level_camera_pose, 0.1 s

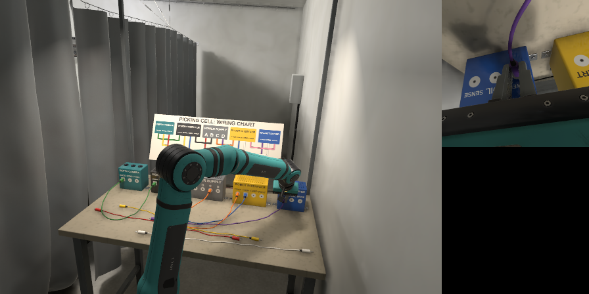R 324 653 1223, 10 87 49, -98 0 20, 12. Base. Camera 721, 1 31 95, 100 -3 0
R581663556510587549402500520012 B500500500

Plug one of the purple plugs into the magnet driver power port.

R581663555510587549402500520022
